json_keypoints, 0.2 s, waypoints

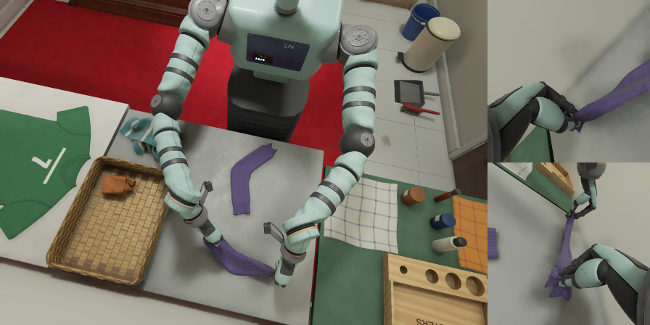R 675 -67 62, 1 0 -100, 61 79 0, 0, tips 12 33 106, 18 42 105, 5 43 106. L 740 138 63, 1 0 -100, -100 -1 -1, 0, tips 13 -29 105, 18 -42 105, 3 -41 106. Base. Camera 798 -2 883, -42 -3 -91, -20 98 6
{"right": {"points": [674.4, -66.8, 181.8, 669.1, -74.6, 61.8, 681.3, -58.8, 61.9], "thumb": [11.7, 33.5, 105.9], "index": [17.9, 42.1, 105.5], "middle": [4.7, 42.9, 106.1]}, "left": {"points": [738.9, 137.9, 183.0, 729.9, 137.9, 62.9, 749.9, 138.2, 63.1], "thumb": [12.6, -29.0, 105.3], "index": [18.2, -42.4, 105.4], "middle": [3.5, -40.7, 106.1]}, "base": [0.0, 0.0, 0.000]}

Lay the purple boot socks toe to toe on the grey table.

{"right": {"points": [677.7, -66.0, 224.2, 672.3, -73.7, 104.2, 684.5, -57.8, 104.3], "thumb": [15.2, 58.6, 96.1], "index": [16.3, 28.0, 99.5], "middle": [4.4, 35.2, 102.1]}, "left": {"points": [740.5, 134.7, 224.3, 731.1, 134.8, 104.3, 751.1, 135.0, 104.4], "thumb": [14.6, -52.0, 96.3], "index": [16.2, -30.4, 99.4], "middle": [4.4, -31.7, 101.1]}, "base": [-0.2, 0.0, 0.000]}
